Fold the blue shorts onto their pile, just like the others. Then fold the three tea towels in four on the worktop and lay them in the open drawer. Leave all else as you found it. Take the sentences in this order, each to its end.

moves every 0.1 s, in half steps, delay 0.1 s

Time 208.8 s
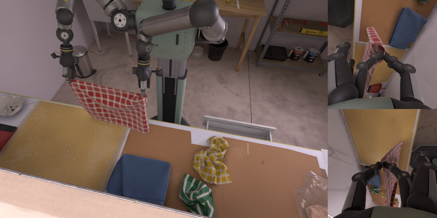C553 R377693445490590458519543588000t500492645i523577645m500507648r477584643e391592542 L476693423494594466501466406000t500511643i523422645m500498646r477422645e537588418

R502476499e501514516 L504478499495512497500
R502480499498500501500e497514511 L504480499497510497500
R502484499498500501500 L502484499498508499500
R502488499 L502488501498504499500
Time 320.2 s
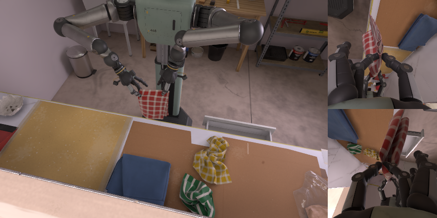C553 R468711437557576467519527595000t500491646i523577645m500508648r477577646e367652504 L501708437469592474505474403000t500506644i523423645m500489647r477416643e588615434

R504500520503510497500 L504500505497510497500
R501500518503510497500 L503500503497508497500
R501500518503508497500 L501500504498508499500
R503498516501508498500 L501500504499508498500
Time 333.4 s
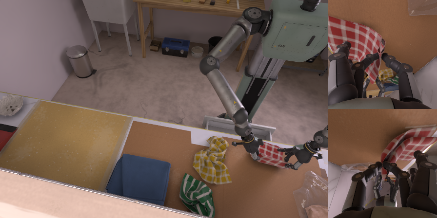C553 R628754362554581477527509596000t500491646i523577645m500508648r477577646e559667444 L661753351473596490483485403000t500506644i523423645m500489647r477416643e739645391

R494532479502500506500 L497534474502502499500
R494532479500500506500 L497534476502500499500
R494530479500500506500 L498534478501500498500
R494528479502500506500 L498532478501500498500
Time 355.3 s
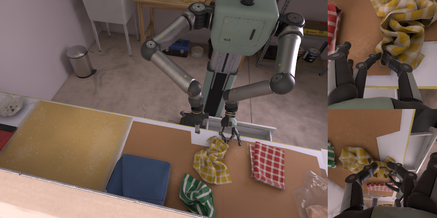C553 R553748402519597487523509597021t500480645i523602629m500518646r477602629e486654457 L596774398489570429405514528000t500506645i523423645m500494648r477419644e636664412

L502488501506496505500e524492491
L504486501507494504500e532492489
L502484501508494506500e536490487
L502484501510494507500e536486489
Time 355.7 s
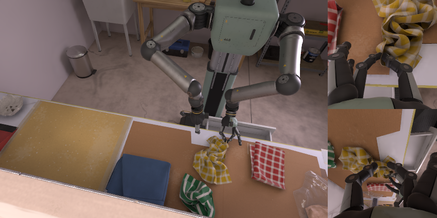C553 R553748402519597487523509597021t500480645i523602629m500518646r477602629e486654457 L597771398490573433404510525000t500506644i523423645m500494648r477422645e644663409

L502480501510492507500e536486489
L502478499512490507500e545494491
L502476499513490509500e554496491
L504474499514490511500e552488491
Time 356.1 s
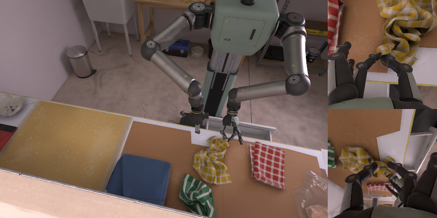C553 R553748402519597487523509597021t500480645i523602629m500518646r477602629e486654457 L597767398490578439402502519000t500506644i523423645m500494648r477422645e654662407

L504472499516490512500
L502468499518488511500
L502468501518488511500
L502468501518486511500
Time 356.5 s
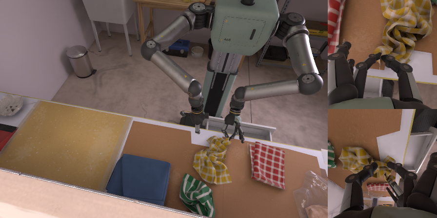C553 R553748402518597487523509597021t500480645i523602629m500518646r477602629e486654457 L597761398487584448401492511000t500505644i523423645m500494648r477422645e663657406

L502468499518486511500
L504468499516486512500
L506466500515484514500t500478487
L505468503513484515500
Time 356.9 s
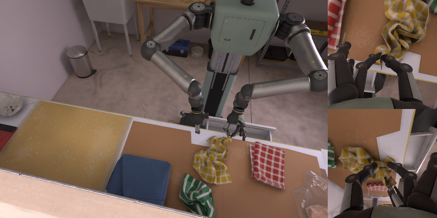C553 R553748402519597487523509597021t500480645i523602629m500518646r477602629e486654457 L597754397484589457402482499000t500505644i523423645m500494648r477422645e672652406

L504468501512484513500
L504468501512484513500
L504466501513484515500
L507468502513484515500
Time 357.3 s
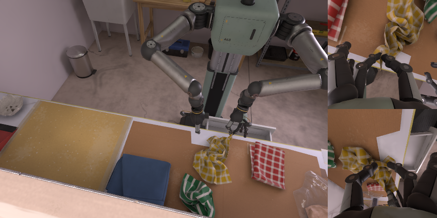C553 R553748402518597487523509597021t500480645i523602629m500518646r477602629e486654457 L598748397480591463405473486000t500505644i523423645m500494648r477422645e677650406

L506466500512484513500
L505466503514484513500
L505466503515484514500
L505466503513484515500
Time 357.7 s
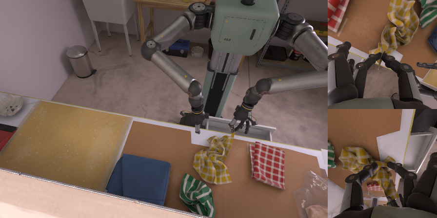C553 R553748402518597487523509597021t500480645i523602629m500518646r477602629e486654457 L599740397474592470411465470000t500505644i523423645m500494648r477422645e688647408

L507466502512484513500
L507466502512484513500
L507466502513484515500
L505464503513484515500
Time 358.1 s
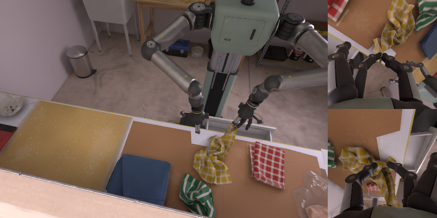C553 R553748402518597487523509597021t500480645i523602629m500518646r477602629e486654457 L600733398468591475420460456000t500505644i523423645m500494648r477422645e696645411

L505466503514484513500
L505466503514484513500
L505464503513484515500
L503462503513484515500
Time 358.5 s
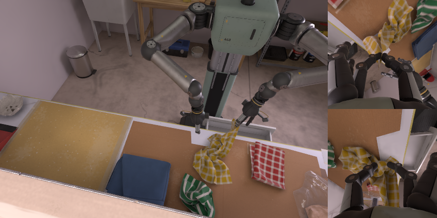C553 R553748402518597487523509597021t500480645i523602629m500518646r477602629e486654457 L601726398461590480431457442000t500505643i523423645m500494648r477422645e703644414

L505462503512484513500e525488514
L505464503514484513500e522488512
L503464503515486514500e523492514
L503462503515486514500
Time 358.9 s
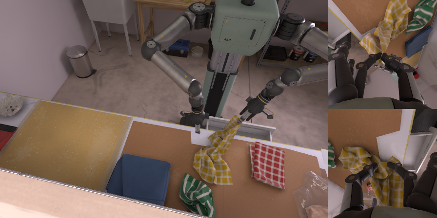C553 R553748402518597487523509597021t500480645i523602629m500518646r477602629e486654457 L602719398455588483441457431000t500505643i523423645m500494648r477422645e707642417

L503460503516484512500
L503462503516484512500
L503460503514486513500
L503460503516486512500
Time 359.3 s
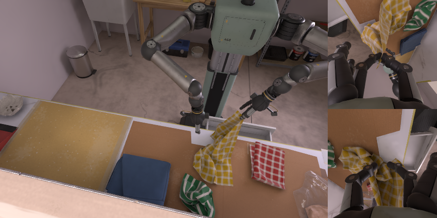C553 R553748402518597487523509597021t500480645i523602629m500518646r477602629e486654457 L602710398448585488454460420000t500505643i523423645m500494648r477422645e713640420

L503458503516486512500
L503460503514486513500
L501460504515484514500
L502460506517486514500
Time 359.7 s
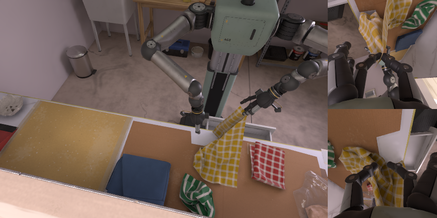C553 R553748402518597487523509597021t500480645i523602629m500518646r477602629e486654457 L603702398441581491467466412000t500505643i523423645m500494648r477422645e717639424

L504460505514488513500
L503464503513488509500
L501466504513488509500
L501470502511488509500
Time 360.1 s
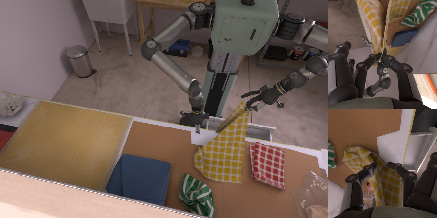C553 R553748402518597487523509597021t500480645i523602629m500518646r477602629e486654457 L603693399435576494479474406000t500505643i523423645m500494648r477422645e721639427

L501472504509490510500
L499474504509492508500
L501476504508492506500
L501480504506494505500
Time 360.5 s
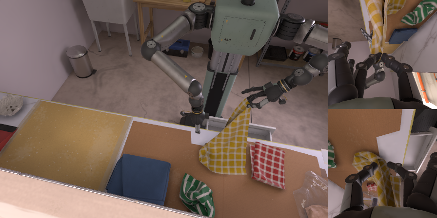C553 R553748402518597487523509597021t500480645i523602629m500518646r477602629e486654457 L603687399431572494488481403000t500505643i523423645m500494648r477422645e724639430

L499484504506496505500
L499486504506496505500
L499488502503496503500
L499492502
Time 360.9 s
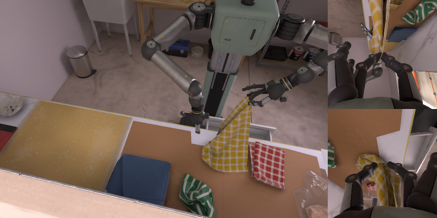C553 R553748402518597487523509597021t500480645i523602629m500518646r477602629e486654457 L604684400429570495492485401000t500505643i523423645m500494648r477422645e725638431

hold
hold
hold
hold
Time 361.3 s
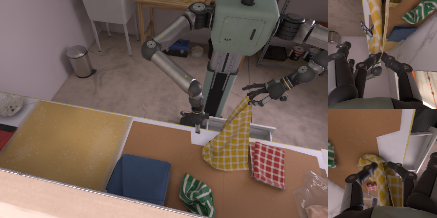C553 R553748402518597487523509597021t500480645i523602629m500518646r477602629e486654457 L603683399428569494493485401000t500505643i523423645m500494648r477422645e725638431

hold
L497498503
hold
hold
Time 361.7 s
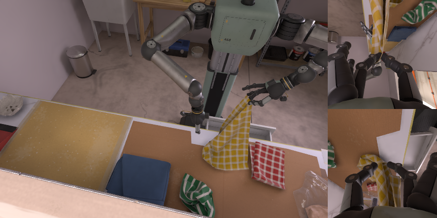C553 R553748402518597487523509597021t500480645i523602629m500518646r477602629e486654457 L603683399428569494493485401000t500505643i523423645m500494648r477422645e725638431

hold
hold
hold
hold
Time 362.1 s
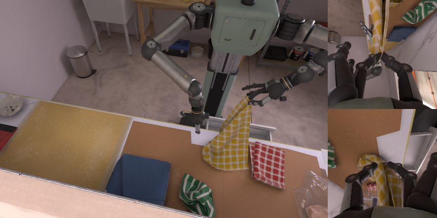C553 R553748402518597487523509597021t500480645i523602629m500518646r477602629e486654457 L603683399428569494493485401000t500505643i523423645m500494648r477422645e725638431

hold
hold
hold
hold
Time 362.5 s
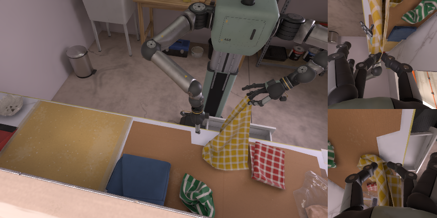C553 R553748402518597487523509597021t500480645i523602629m500518646r477602629e486654457 L603683399428569494493485401000t500505643i523423645m500494648r477422645e725638431

hold
hold
hold
hold
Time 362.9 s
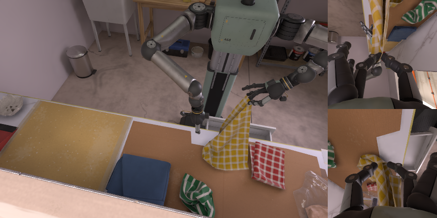C553 R553748402518597487523509597021t500480645i523602629m500518646r477602629e486654457 L603683399428569494493485401000t500505643i523423645m500494648r477422645e725638431

hold
hold
hold
R502500499499496498500t500498500m500502500
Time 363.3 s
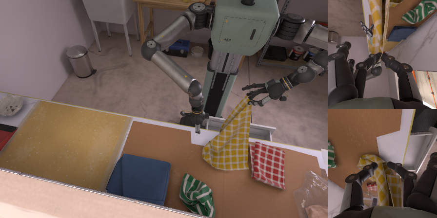C553 R553748402518597487523509597021t500480645i523602629m500518646r477602629e486654457 L603683399428569494493485401000t500505643i523423645m500494648r477422645e725638431

R503500497501494496500t500496500m500505500
R505502496502492491500t500496500
R508502493503488489500
R509504489502484487500
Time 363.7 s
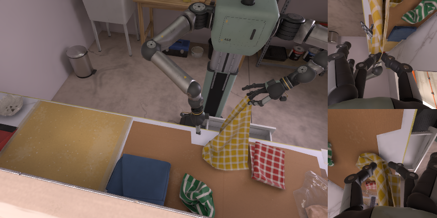C553 R554748401522597488520507598027t500477645i523602629m500522646r477602629e486654457 L603683399428569494493485401000t500505643i523423645m500494648r477422645e725638431

R511504488502482485500
R511504488504482484500
R511504488504484484500
R511506488503484482500
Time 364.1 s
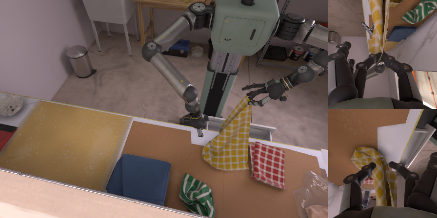C553 R557749398534594495507503600030t500476645i523602629m500523646r477602629e487656456 L603683399428569494493485401000t500505643i523423645m500494648r477422645e725638431

R513506488501482483500
R513504488502482485500
R511504488504484484500
R511506488504484484500
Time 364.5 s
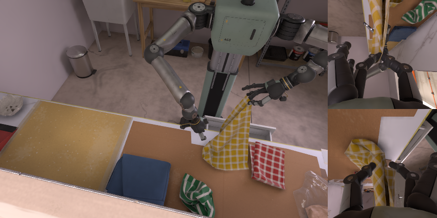C553 R560750395545589502494501600030t500476645i523602629m500523646r477602629e490658454 L603683399428569494493485401000t500505643i523423645m500494648r477422645e725638431

R511506488502482485500
R513504488502482485500
R513504488504484484500
R512506490504484486500
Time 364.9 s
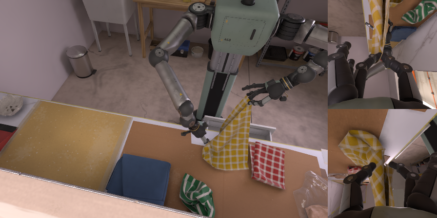C553 R563752392556582512480500598030t500476645i523602629m500523646r477602629e499660447 L603683399428569494493485401000t500505643i523423645m500494648r477422645e725638431

R510504491503486489500
R506500492500490492500
R503498497500494494500
R500500500 L499498504
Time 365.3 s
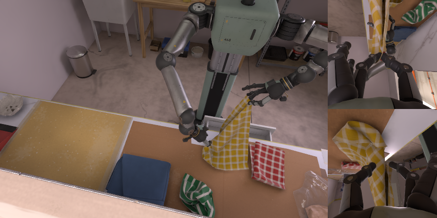C553 R565753389561577518471500596030t500476645i523602629m500523646r477602629e505661444 L603683399428569494493485401000t500505643i523423645m500494648r477422645e725638431

hold
hold
R499498504
hold
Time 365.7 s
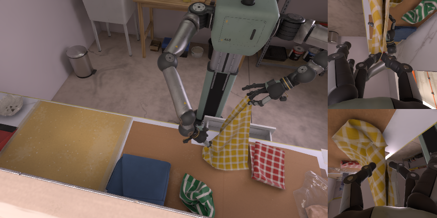C553 R565753389561577519470500595030t500476645i523602629m500523646r477602629e506661443 L603683400428569494493485401000t500505643i523423645m500494648r477422645e725638431

hold
R500498506 L500498508
R501498510500498500500 L502496514502502499500
R500498515499496498500 L504494520504506499500e498492501
R499498517499496498500 L507494523504510499500e505490503
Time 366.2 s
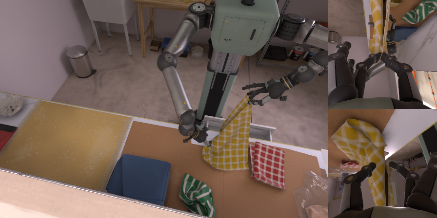C553 R565753390561577520469500595030t500476645i523602629m500523646r477602629e506661443 L604683401428569495493486401000t500505643i523423645m500494648r477422645e726638432

R497500518499496498500 L507494525504510499500
R499498517501496498500 L505496526504510499500
R499498517501496498500 L505494526504510499500
R499498517 L505494526504508499500
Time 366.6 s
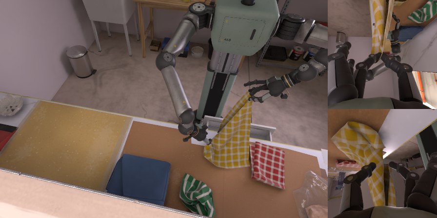C553 R565753393562575522466500594030t500476645i523602629m500523646r477602629e504661444 L605682406429570503484489402000t500505643i523423645m500494648r477422645e727637433

R497498518500496500500 L506494527504508499500
R499498519499496498500 L506494527504510499500
R499498517501496498500 L505494526504510499500
R499500517502496499500 L505494524504510499500
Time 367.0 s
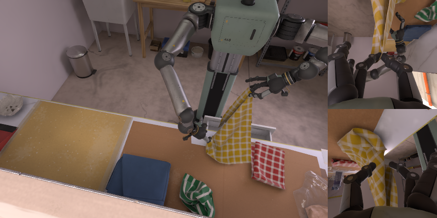C553 R565753396562575524464500593030t500476645i523602629m500523646r477602629e502661445 L607681411430571509479491403000t500505643i523423645m500494648r477422645e728637434

R500498513500496500500 L506496519504508499500
R499498511 L504496513
L501498510500502500500
hold
